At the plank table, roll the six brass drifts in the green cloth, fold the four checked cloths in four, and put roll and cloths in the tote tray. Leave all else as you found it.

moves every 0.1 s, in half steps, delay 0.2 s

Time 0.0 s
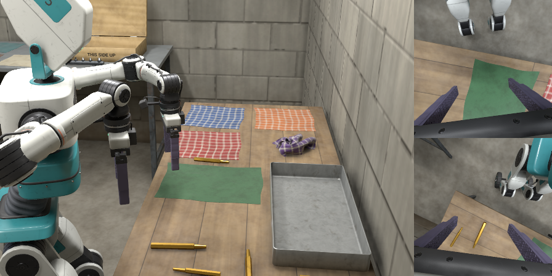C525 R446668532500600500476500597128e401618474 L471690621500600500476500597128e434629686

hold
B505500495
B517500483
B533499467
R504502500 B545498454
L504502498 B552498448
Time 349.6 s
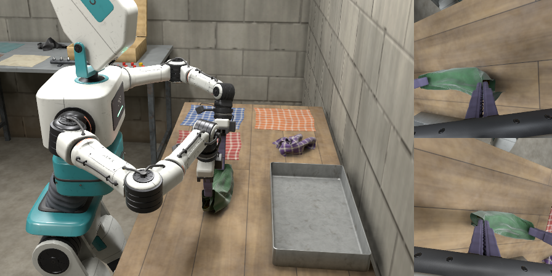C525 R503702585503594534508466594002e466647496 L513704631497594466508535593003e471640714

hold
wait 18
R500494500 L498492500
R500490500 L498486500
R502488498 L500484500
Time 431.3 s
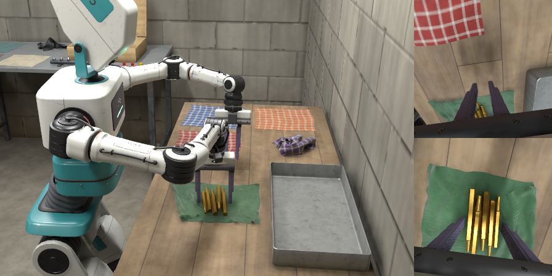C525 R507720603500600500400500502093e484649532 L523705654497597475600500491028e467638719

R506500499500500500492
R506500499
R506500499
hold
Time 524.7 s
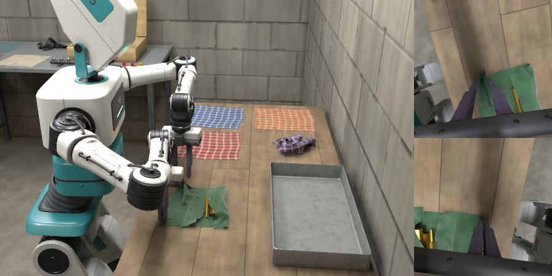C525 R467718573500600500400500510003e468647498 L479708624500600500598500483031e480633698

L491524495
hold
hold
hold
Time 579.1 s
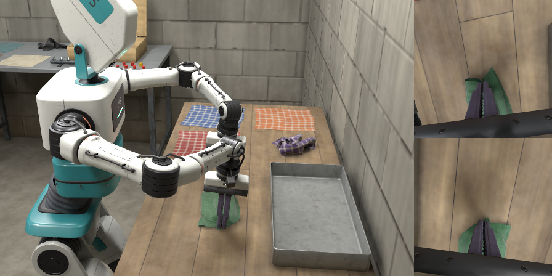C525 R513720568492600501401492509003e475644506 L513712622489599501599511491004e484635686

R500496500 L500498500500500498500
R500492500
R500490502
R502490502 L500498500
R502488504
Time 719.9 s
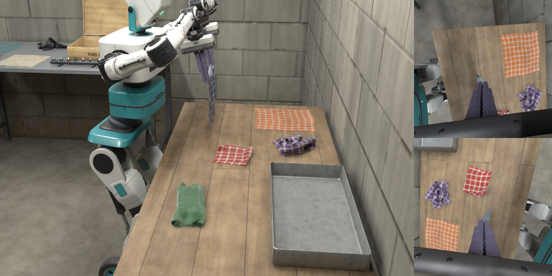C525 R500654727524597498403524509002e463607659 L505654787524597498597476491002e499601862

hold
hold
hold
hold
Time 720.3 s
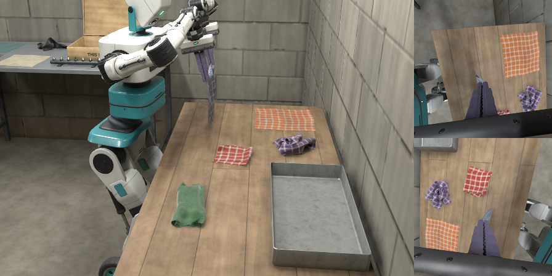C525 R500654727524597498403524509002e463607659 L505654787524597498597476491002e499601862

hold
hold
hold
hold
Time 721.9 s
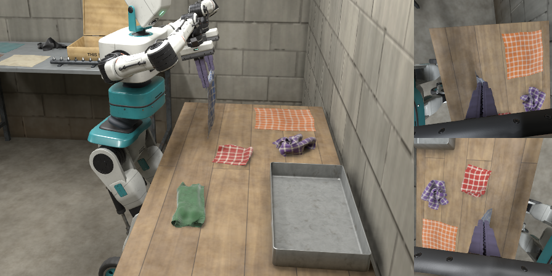C525 R500661727524597498403524509002e463610658 L505661787524597498597476491002e500603863

R530532499500498502500 L530532497500500502500
R532530496500500502500 L532532496500500502500
R532530496500500502500 L532530496500502502500
R532532496500500502500 L532530498498500502500
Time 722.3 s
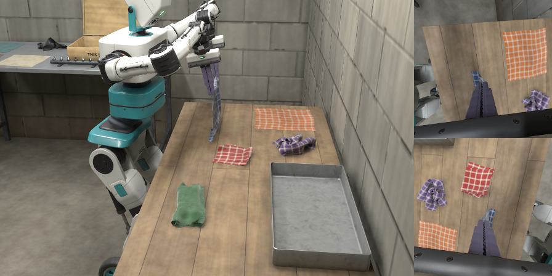C525 R505668727522598498403522509002e466615658 L511668787521598498597478491002e502607863

R530530499500500502500 L530530499498500502500
R530530499500500502500 L530530499500500502500
R530530497e509510509 L530530497
R532530496500500502500e509510509 L532530496500500502500
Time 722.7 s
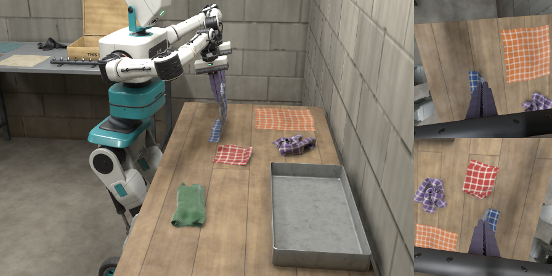C525 R512675726519598498402519509002e468620660 L518675786519598498598481491002e504612863

R532530496500500502500 L532530496500500502500
R532530498500500502500 L532530498500500502500e506510497
R532530496 L532530496
R532528496500500500500 L532530496500500502500
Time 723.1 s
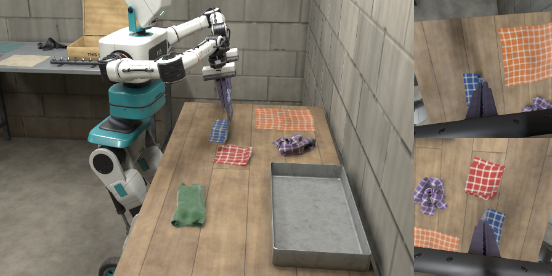C525 R520682725517599498402517509002e470623661 L525683785517599499598483491002e506616861

R532530498500498502500 L532530496
R532530498 L532528498
R532528496 L532528498500500500500
R528526499500500500500 L528526497500500502500
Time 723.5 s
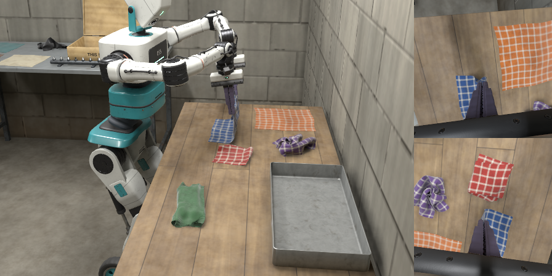C525 R527689725515599499402515509002e473627664 L532689785515599499598485491002e508619859

R526524499 L526524497
R522520497500500502500 L522520497
R516516498 L516516498
R510508499 L510508501
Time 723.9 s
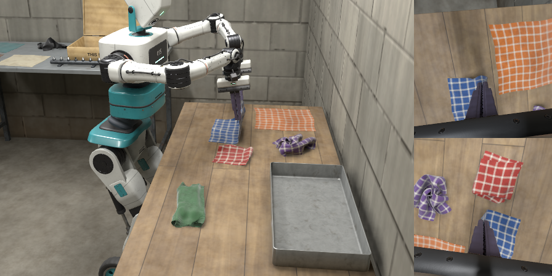C525 R533695724514599499401514509002e475630667 L539695784514599499599486491002e510622857

hold
hold
hold
hold
L500500500500502502500
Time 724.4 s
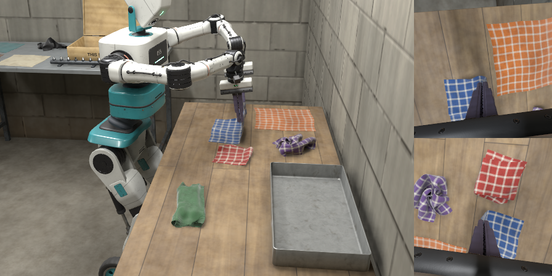C525 R535696724514599499401514509002e476631668 L540696784515599499599485491002e511623857

R498502500 L498502500
R492506501500500498500 L492506499500500498500
R486512502500500496500 L486510500
R480516502500500496500 L482514502500500496500
R478518501500500496500 L482518502499500494500
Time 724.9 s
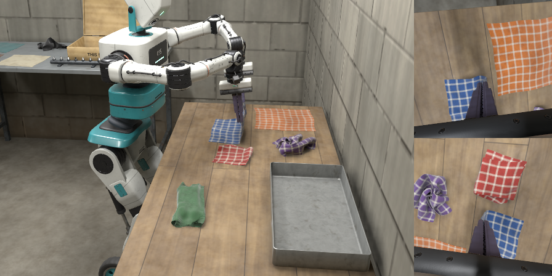C525 R535697724514599499401514509002e476631668 L540697784514599499599486490002e511623857

R476520503499500494500e488502483 L480520502499500494500e497502508
R474520503501500494500 L478522503499500494500e497500506
R474522503500500496500 L478522503
R476524503 L480522502500500498500
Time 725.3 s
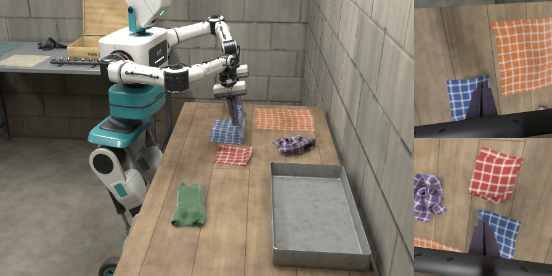C525 R530700724518598498402518509002e474633664 L536700784518598499598482491002e510624859

R476524503500500500500 L480524502
R476524503 L478526503
R476524503 L480524502
R476524503 L480524502
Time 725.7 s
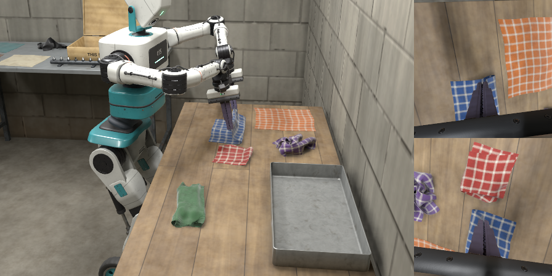C525 R525705725521598498403521509002e472635662 L532705785520598498597480491002e510626860

R476526503500500502500 L480526504500500502500
R476526503500500504500 L480526504500500504500
R480524502501500506500 L484522502501500506500
R482520502501500508500 L484520500501500506500
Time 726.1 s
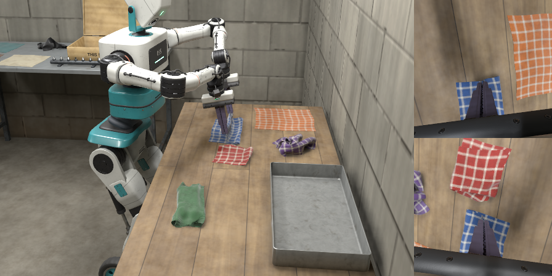C525 R519711726520598498403520509002e471638660 L527711786520598498598480491002e510628860

R486518502501500508500 L486518500499500506500
R488516501 L490516501499502506500
R492508501500500502500 L494510501
hold
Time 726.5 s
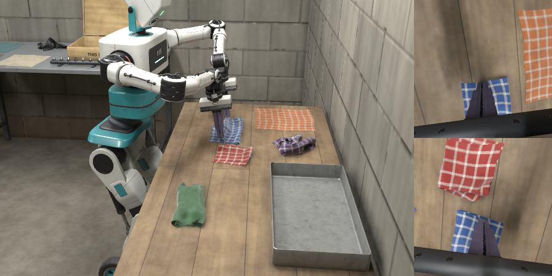C525 R515716726515599499402515510002e471640660 L523716786516599499598484491002e510631860

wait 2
R500500500500500500526 L500500500500500500526
R498502500500500502500 L496500500500500502500
R494502501500500504500 L492502501500500504500
R490502501501498506500 L492502501501500506500
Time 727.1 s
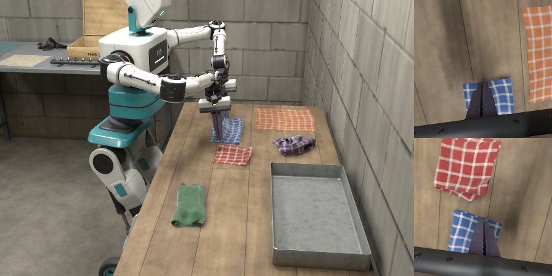C525 R514717726514599499401514510002e471641660 L522717786514599498599486491002e510631860

R488502501 L490500501
R486502502500500504500 L486500502500500504500
R484500502 L484502502
R484500502500500502500 L486502502500500504500
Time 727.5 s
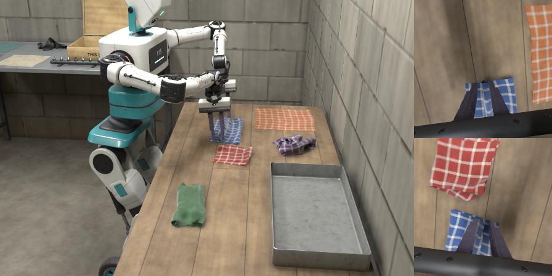C525 R512718727511599500401511509028e471641660 L520718786511599499599489491028e510631860

R484500502500500504500 L486500502
R484502500e500492500 L484500502500500502500
R486502500498500502500e500490498 L484500502500500502500
R492500501e500496498 L490500501
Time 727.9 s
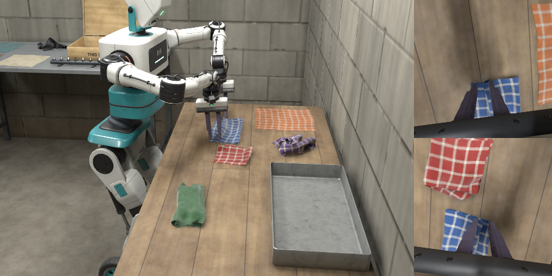C525 R508718727508600500401508509028e470642660 L517718787508600499599492491028e510632860

R498500502500500502500e500504502 Le500494498
R500500500e500502500
hold
R500498500500500500508 L500500500500500502508
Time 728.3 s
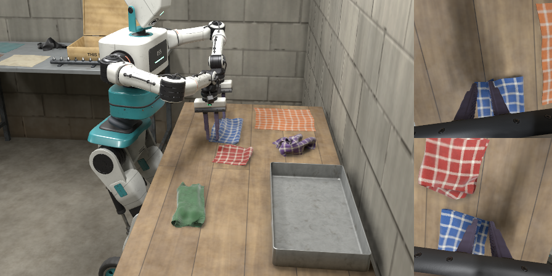C525 R506718727507600499401507509028e471641660 L515718787507600499599493491028e510631860

R502490500 L502492500
R504480500500500502500 L504482500500500502500
R506474499500500504500 L506474499500500502500
R506472499 L506470499500500504500
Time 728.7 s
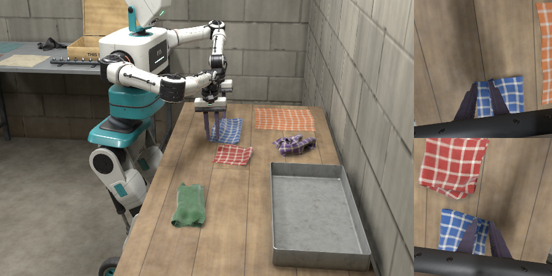C525 R506717727507600500401507509028e471640660 L515717787506600499599494491028e510631860

R506474499500500502500 L506472499
R504478500500500504500 L504478500500500502500
R502486502 L504488500500500502500
hold
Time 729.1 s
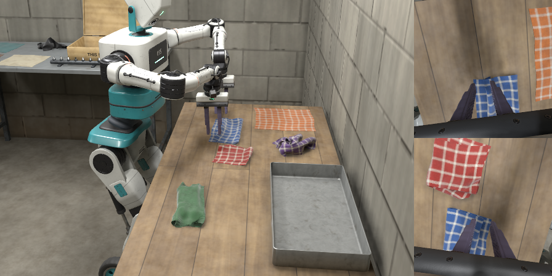C525 R507712727505600500401505509036e471638660 L516712787504600499599496491036e510628861

L500500500
hold
R500502500500500500490 L500502500500500500490
R502510500 L502510500
R504518500 L502518500500500502500
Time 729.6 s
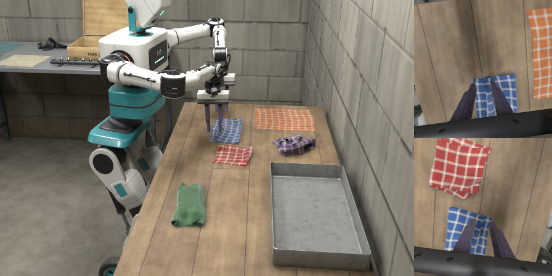C525 R508710727503600500400503509036e471637660 L516710787503600499600497491036e509628861

R502522500500500502500 L502522500
R502522500 L502522500500500502500
R502522500500500502500 L504522500500500502500
R502520500 L504520500500500502500
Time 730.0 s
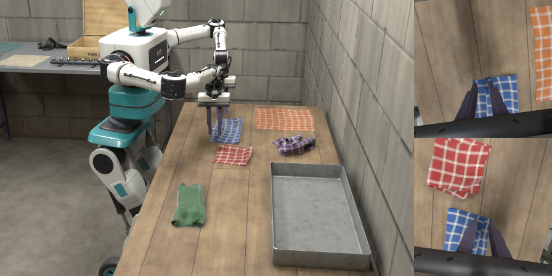C525 R508713727503600500400502509026e471639661 L517713787502600500600498491026e510629860

R504518500500500502500 L502518500500500502500
R502516500 L502516500
R500514500500500502500 L502514500
R502512500 L502512500500500502500e502498498
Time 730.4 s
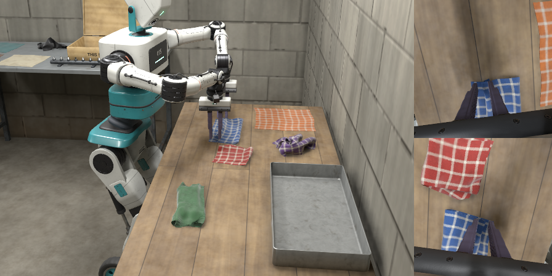C525 R509717727501600500400501509026e472641662 L517717787501600500600499491026e511632859

R502506500
hold
hold
R500500500500500500497 L500500500500500500497
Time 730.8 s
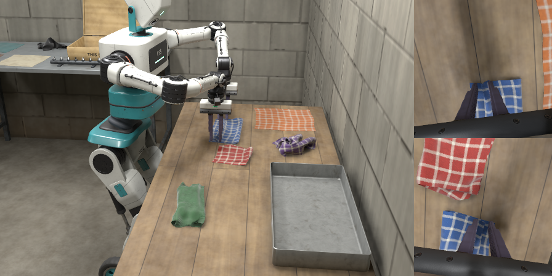C525 R509720727500600500400500509026e472643662 L518720786500600500600500491026e511632858

hold
hold
L500500500500500500496
R500500500500500500497
L500500500500500500497
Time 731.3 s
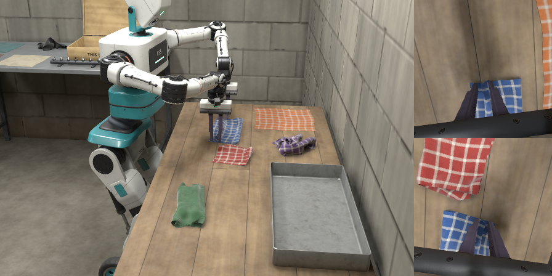C525 R509720727500600500400500509023e472643662 L518720786500600500600500491026e511632858

R500500500500500500497
L500500500500500500497
R500500500500500500497
L500500500500500500497
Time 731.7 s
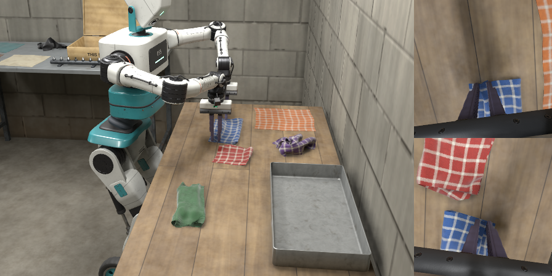C525 R509720727500600500400500509017e472643662 L518720786500600500600500490019e511632858

R500500500500500500497
L500500500500500500497
R500500500500500500497
L500500500500500500497
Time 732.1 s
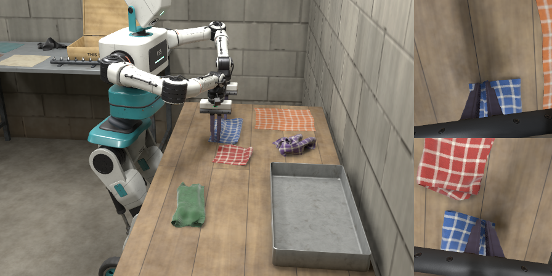C525 R509720727500600500400500509011e472643662 L518720786500600500600500490013e511632858

R500500500500500500497
L500500500500500500497
hold
hold
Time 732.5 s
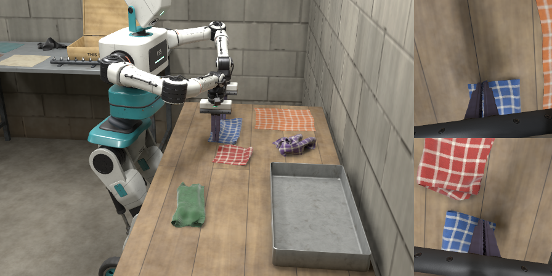C525 R509720727500600500400500509002e472643662 L518720786500600500600500490005e511632858

hold
hold
L500500500500500500508
hold
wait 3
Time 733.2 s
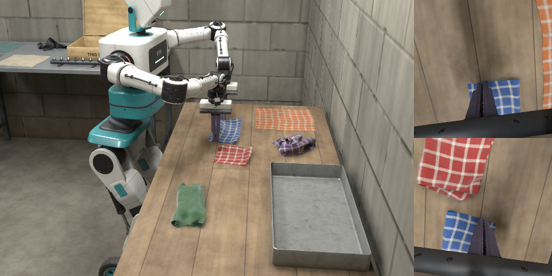C525 R509720727500600500400500509002e472643662 L518720786500600500600500491003e511632858

hold
hold
R500498500 L500500500500500500490
L500498500
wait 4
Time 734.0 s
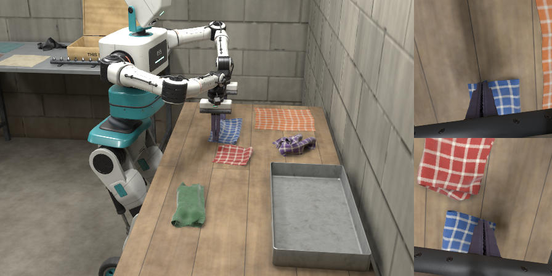C525 R509720727500600500400500509002e472642662 L518719786500600500600500491002e511632858

hold
R500492500501500508500 L500492500501500508500
R502484500502500516500 L502484500502500516500
R506480499501500522500 L506480499503500522500
R506478499501500526500 L506480499503500526500
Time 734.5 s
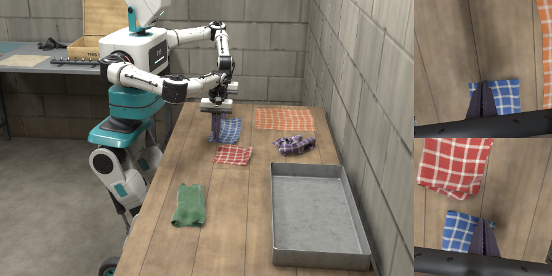C525 R509718727496600501401496509002e472642662 L518718787496600501599504491002e511632858

R506480499501500530500 L506480499501500530500
R504484500502500532500 L504482500501500530500
R504484500503500530500 L504486500504500532500
R504486500503500528500e519498540 L504486500503500530500
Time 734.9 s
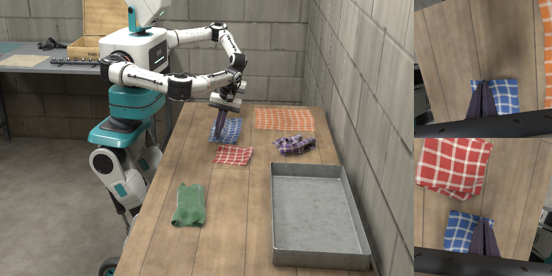C525 R510714727478598502403478509002e476642669 L519714786478598502597522491002e513632855

R502492500502500518500 L502492498502500518500
L500498500
hold
hold
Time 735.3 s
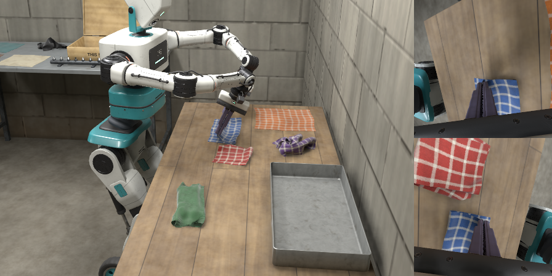C525 R511711727459591504409459508002e480642677 L520711786459591504591541491002e515634849

hold
R500506500 L498506500
R498510500 L496510500
R496512500 L496512500
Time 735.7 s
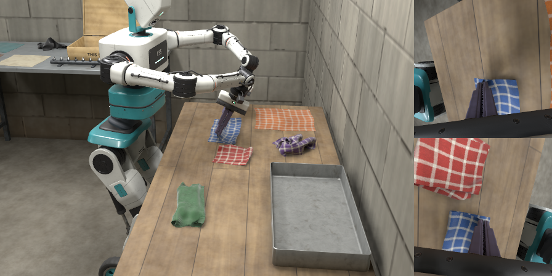C525 R511711727460591504409459508002e480642677 L520711786459591504591541491002e515634850

R496514500 L496514500
R498516500500500498500 L496516500500500498500e500498500
R500516500500500496500 L498516500500500496500
R504514498499500492500 L504514500499500492500
